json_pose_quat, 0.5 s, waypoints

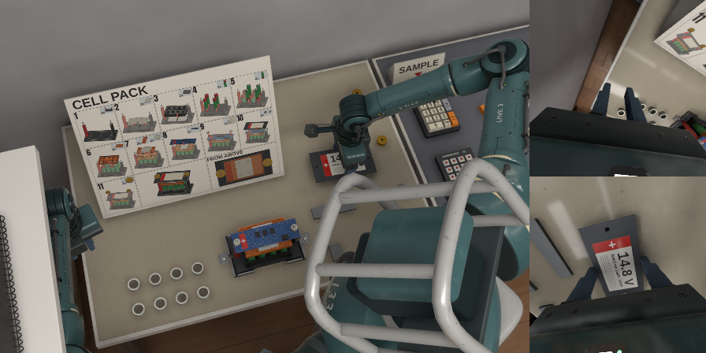R 387 -303 822, -1 0 -100, 86 -51 -1, 77. L 568 273 917, -1 0 -100, -20 -98 0, 26. Base. Camera 11 309 2144, 32 -31 -90, -67 -74 2
{"right": {"position": [0.387, -0.303, 0.822], "rotation": [0.004, -0.869, -0.495, 0.003], "gripper": 0.077}, "left": {"position": [0.568, 0.273, 0.917], "rotation": [0.001, -0.995, 0.103, 0.003], "gripper": 0.026}, "base": [0.000, 0.000, 0.000]}

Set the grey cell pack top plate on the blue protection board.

{"right": {"position": [0.384, -0.277, 0.862], "rotation": [0.004, -0.866, -0.499, 0.003], "gripper": 0.067}}
